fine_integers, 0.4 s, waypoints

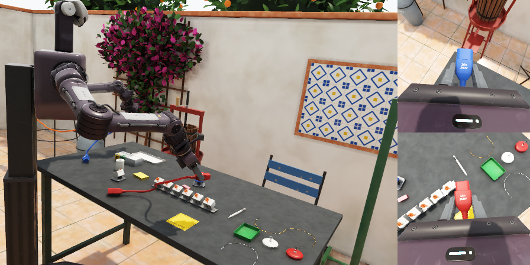R 568 -372 198, 59 -3 -81, -4 -100 1, 33. L 484 639 231, 36 57 -74, 83 -56 -3, 33. Base. Camera 69 -1440 660, 40 89 -23, 92 -38 11
56774,-37215,19772,29653,-478,9709,3280,48400,63925,23143,-23270,-12275,-8887,3285,0,0,0

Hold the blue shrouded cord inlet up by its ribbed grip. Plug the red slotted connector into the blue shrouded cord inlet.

56659,-31347,31222,29829,2052,10239,0,50341,60412,35784,-25316,-6820,-10755,0,-7,-7,0
